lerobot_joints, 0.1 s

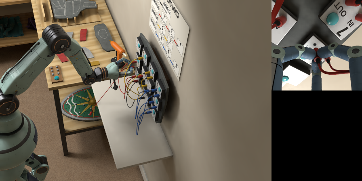R joints -16 40 116 12 -68 -110, 654 143 1054, 99 8 -8, -10 96 -25, 7, tips 0 -11 132, 11 4 132, -11 6 133. Torso joints 304. Base. Camera 168 -1186 2425, 24 63 -74, 95 -31 5
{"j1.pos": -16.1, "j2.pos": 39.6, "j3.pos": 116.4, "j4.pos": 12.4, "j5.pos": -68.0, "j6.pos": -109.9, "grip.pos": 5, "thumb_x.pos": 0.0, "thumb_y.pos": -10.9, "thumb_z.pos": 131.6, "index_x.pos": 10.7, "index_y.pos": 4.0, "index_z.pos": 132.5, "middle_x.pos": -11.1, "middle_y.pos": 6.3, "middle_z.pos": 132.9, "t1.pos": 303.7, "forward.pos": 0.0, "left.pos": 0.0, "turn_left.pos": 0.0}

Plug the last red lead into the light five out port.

{"j1.pos": -15.4, "j2.pos": 40.4, "j3.pos": 115.0, "j4.pos": 11.1, "j5.pos": -67.8, "j6.pos": -109.4, "grip.pos": 0, "thumb_x.pos": 0.0, "thumb_y.pos": 0.2, "thumb_z.pos": 123.5, "index_x.pos": -7.3, "index_y.pos": -3.9, "index_z.pos": 118.3, "middle_x.pos": 6.9, "middle_y.pos": -3.7, "middle_z.pos": 118.7, "t1.pos": 303.8, "forward.pos": 0.2, "left.pos": 0.0, "turn_left.pos": 0.0}
